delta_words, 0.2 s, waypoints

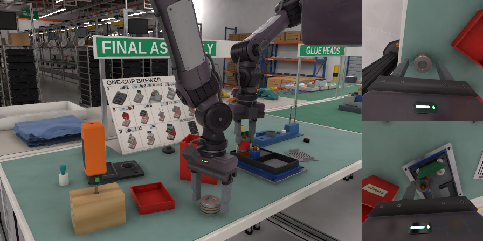R 214 285 943, 1 100 1, 95 -1 30, 37. L 72 346 636, 0 100 0, -73 0 68, 73. Base. Camera 374, 0 23 97, 100 -1 0

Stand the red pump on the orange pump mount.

R left 2 near 1 tipaway 0 close 9 L near 1 B500500500
